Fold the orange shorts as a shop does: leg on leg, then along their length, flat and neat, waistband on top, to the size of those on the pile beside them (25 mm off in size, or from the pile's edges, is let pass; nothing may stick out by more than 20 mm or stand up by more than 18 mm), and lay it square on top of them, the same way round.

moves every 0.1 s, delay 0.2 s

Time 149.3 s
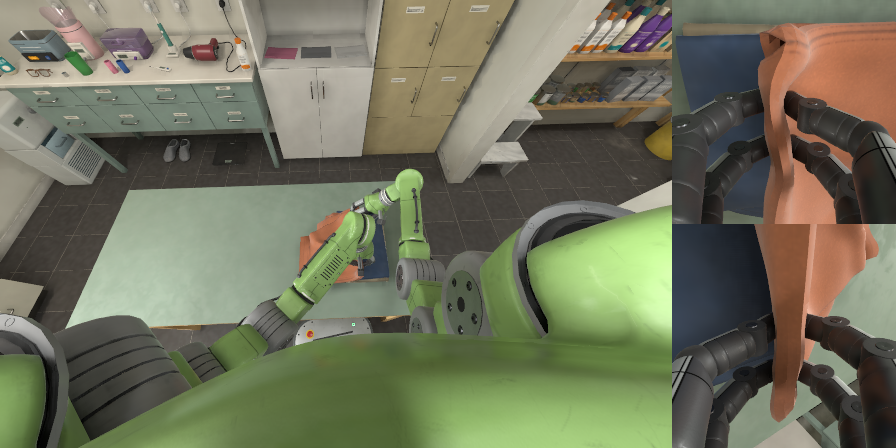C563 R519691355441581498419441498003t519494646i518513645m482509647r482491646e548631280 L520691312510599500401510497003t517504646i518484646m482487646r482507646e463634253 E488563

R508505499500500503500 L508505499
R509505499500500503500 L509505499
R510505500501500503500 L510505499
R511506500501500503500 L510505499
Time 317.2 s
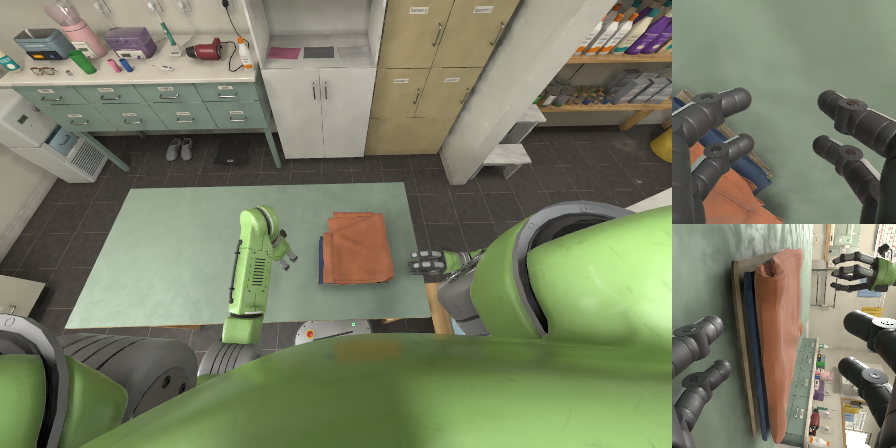C563 R569697309402521498479402499081t518452646i518548647m482549647r482451647e589624284 L453684312500600499422500563044t518530647i518470647m482470646r482530646e448631236 E488563

R500495502500500498500t500488500i500512500m500512500r500488500 L497497498501501500500t500511500i500489500m500489500r500511500
R501493503500500498500t500484500i500517500m500516500r500483500 L497496498t500516500i500484500m500484500r500516500
R500492503500500498500t500481500i500518500m500518500r500482500 L496496498500501500500t500517500i500482500m500482500r500518500
R501492504500500497500t501485500i500515499m500515499r500485499 L496495498t500518500i500481500m500481500r500519500
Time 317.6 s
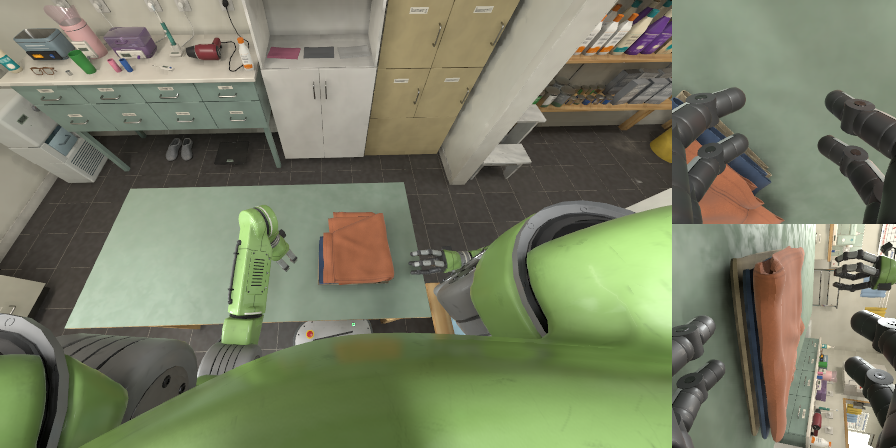C563 R570696310403523498477403500097t518443647i518556647m482556647r482444647e588623284 L452683312500600500423500564058t518537647i518464647m482463647r482536646e448630235 E488563

R500492504500500497500t501492500 L496495498t500518500i500481500m500481500r500519500
R501491505500500497500t500497500 L495494498500501500500t500516500i500481500m500481500r500519500
R501491504500500497500i500501500m500501500r500499500 L495494498t500516500i500482500m500482500r500518500
R501490505501500497500 L495494498500501500500
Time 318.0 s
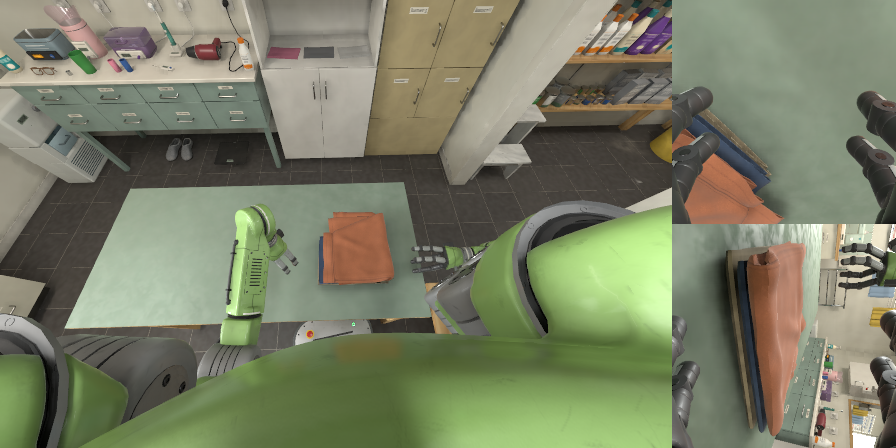C563 R570693312404528498472404500126t519426647i518574646m482574646r482426646e585621283 L450681311500600500423500564109t518563647i518438647m482438647r482562647e448630235 E488563

R501490505501500497500t500501500 L495494498500501500500t500507500
R501490505500500497500t500501500 L494494498i500499500
R501491505500500496500 L495494498500501500500
R501491505500500496500 L495494498
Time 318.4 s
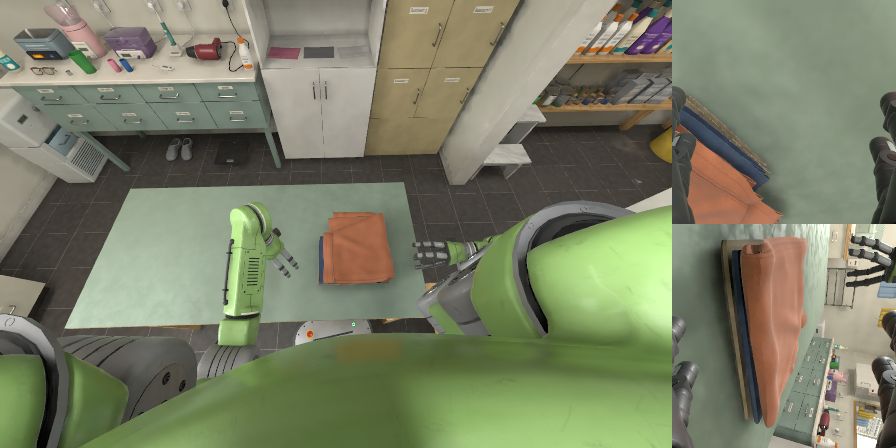C563 R571690314405532498468405499126t518426647i518574646m482574646r482426646e583619282 L449679311500600500424500565126t518574647i518426647m482425647r482574647e448629235 E488563

R501490506500500496500 L494493498500501500500
R501489506500500497500 L494494498500501500500
R501489505500500497500 L494494497500501500500
R502489505500500497500 L495494497500501500500
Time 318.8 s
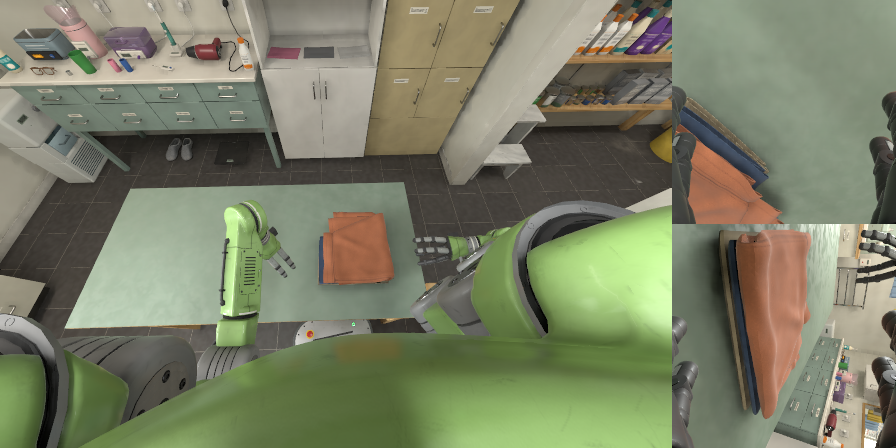C563 R572686317407538498462407500126t518426647i518574646m482574646r482426646e581617282 L447677311500600500425500566126t518575647i518426647m482426647r482574647e448628235 E488563

R501490505501500496500 L495493498500501500500
R501490505501500496500 L495493498500501500500
R501490505500500497500 L494493498500501500500
R502489505500500497500 L494494498500501500500
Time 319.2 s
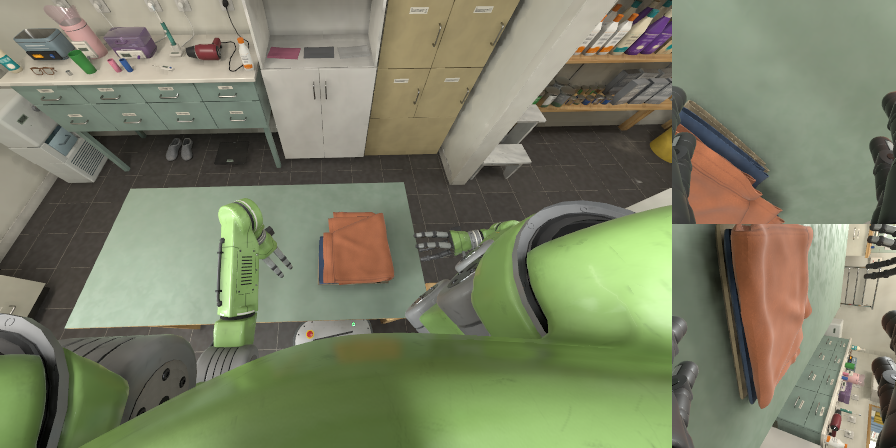C563 R573682320409542498458409499126t518426647i518574646m482574646r482426646e578614281 L445674310500600500426500567126t518575647i518426647m482426647r482574647e448627235 E488563

R502490505500500497500 L495495498
R501491505500500497500 L495495498500501500500
R501491505500500497500 L495494497
R501491504500500497500 L495494498500501500500
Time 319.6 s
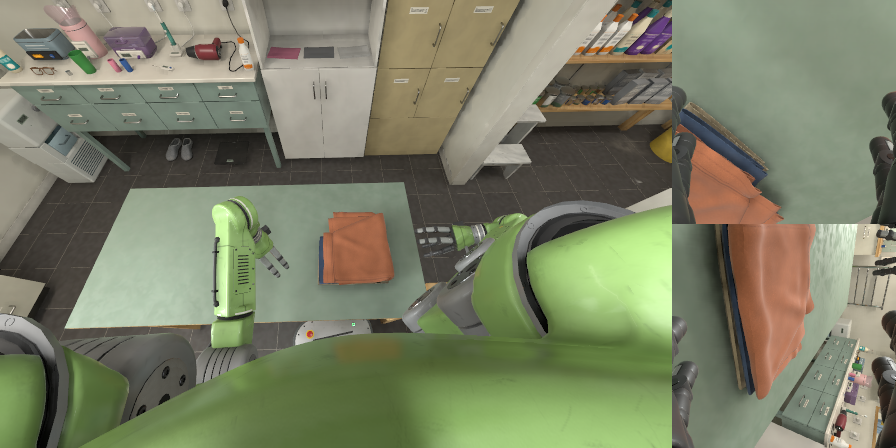C563 R574679322412547498453411500126t518426647i518574646m482574646r482426646e577612281 L443672310500600500427500568126t518575647i518426647m482426647r482574647e448625235 E488563

R501491504500500497500 L496495498
R501492504501500497500 L496496498
R501492503501500497500 L496495498500501500500
R500493502500500498500 L496495498
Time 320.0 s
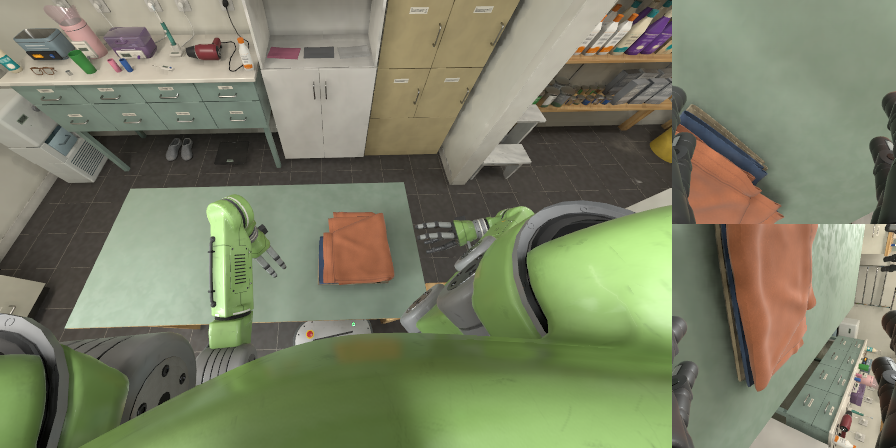C563 R575675325414551498449414500126t518426647i518574646m482574646r482426646e576610281 L442670309500600500428500569126t518575647i518426647m482426647r482574647e448624235 E488563

R500494502500500498500 L497496498
R500496502
L498499499
hold
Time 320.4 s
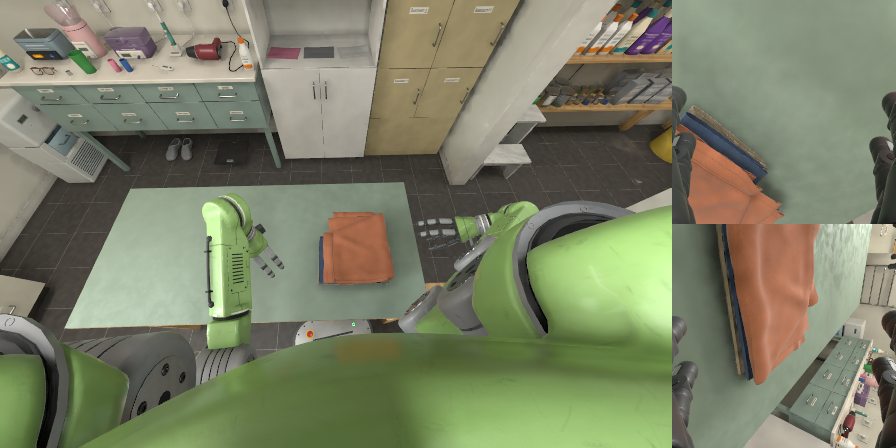C563 R575673326416554498446416499126t518426647i518574646m482574646r482426646e575608281 L441668309500600500428500570126t518575647i518426647m482426647r482574647e448623235 E488563

L499499499
hold
hold
hold
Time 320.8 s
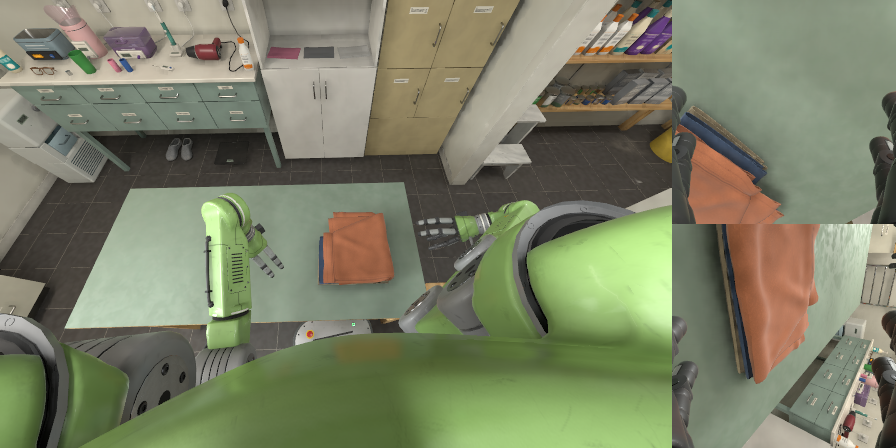C563 R575673326415553498447415499126t518426647i518574646m482574646r482426646e575608281 L440668309500600500428500570126t518575647i518426647m482426647r482574647e448623235 E488563

hold
hold
hold
hold
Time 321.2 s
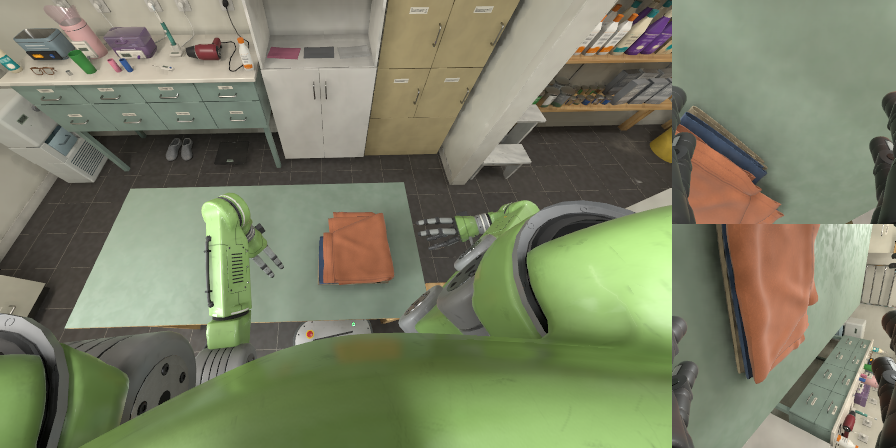C563 R575673326415553498447415499126t518426647i518574646m482574646r482426646e575608281 L440668309500600500428500570126t518575647i518426647m482426647r482574647e448623235 E488563

hold
hold
hold
hold
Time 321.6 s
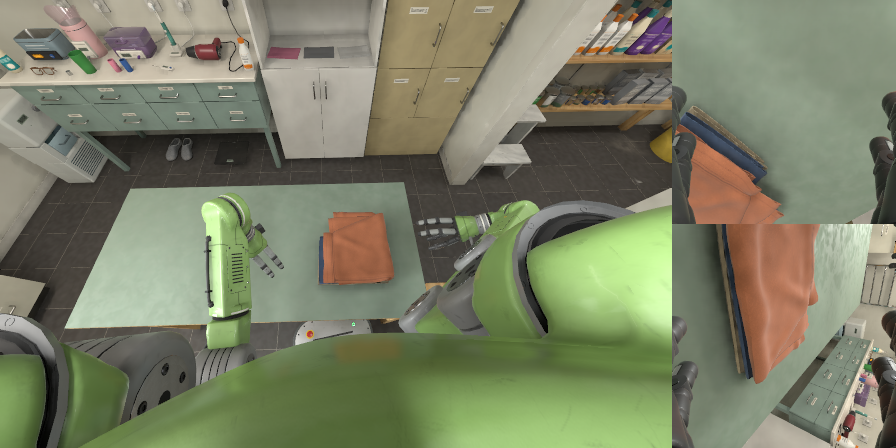C563 R575673326415553498447415499126t518426647i518574646m482574646r482426646e575608281 L440668309500600500428500570126t518575647i518426647m482426647r482574647e448623235 E488563

done
